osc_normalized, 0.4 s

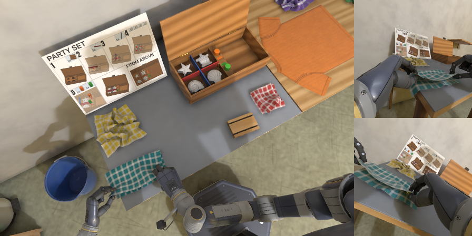R 407 218 30, 49 14 -86, 87 1 49, 0, tips 16 45 121, 23 56 124, 5 55 123, -10 43 56, -22 42 51. L 429 405 29, 27 -85 -46, -87 0 -50, 0, tips 16 -43 122, 24 -54 124, 6 -52 124, -10 -43 56, -22 -42 51. Base. Camera 303 173 946, 29 -14 -95, -47 -88 -1

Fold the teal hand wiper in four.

[-0.022, 0.002, 0.007, 0.000, 0.000, 0.000, 0.68, -0.005, -0.113, 0.029, 0.004, 0.056, 0.014, 0.002, 0.050, 0.016, 0.001, -0.021, 0.055, 0.003, -0.019, 0.045, -0.020, -0.001, 0.004, -0.006, -0.004, 0.000, 0.73, -0.010, 0.118, 0.031, 0.011, -0.069, 0.018, 0.003, -0.075, 0.015, 0.001, 0.017, 0.049, 0.001, 0.013, 0.042, 0.000, 0.000, 0.000]
